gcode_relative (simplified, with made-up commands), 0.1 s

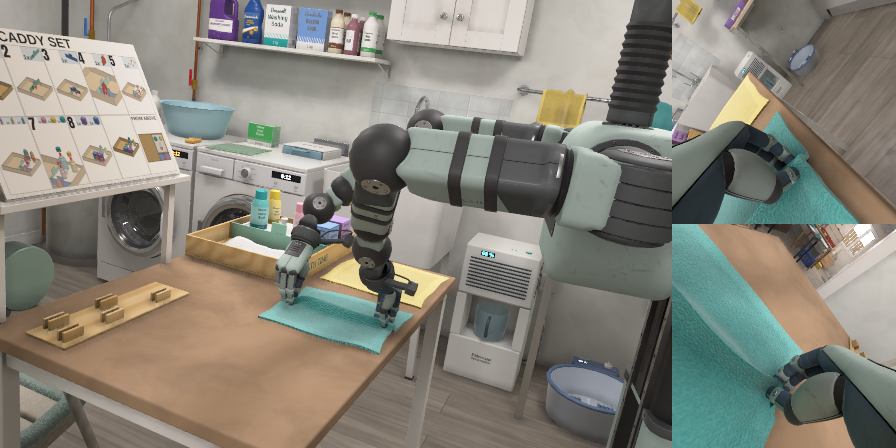R 577 -148 14, 1 0 -100, 20 98 0, 0, tips 18 40 101, 20 52 105, 7 46 104, -8 35 48. L 373 -123 14, 0 -1 -100, 21 98 -1, 1, tips 13 -38 101, 17 -50 104, 2 -54 105, -11 -47 102. Base. Camera 242 942 480, 23 -94 -25, -96 -26 12

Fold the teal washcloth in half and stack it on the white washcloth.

T1 G91 G1 X-0.4 Y0.0 Z0.2
T1 M100 (thumb) 0.1 1.0 0.2
T1 M100 (index) -0.4 -1.1 -0.4
T2 G91 G1 X0.0 Y0.1 Z0.3 A0.0 B0.0 C0.0 S0.0
T2 M100 (ring) 0.0 1.1 -0.3
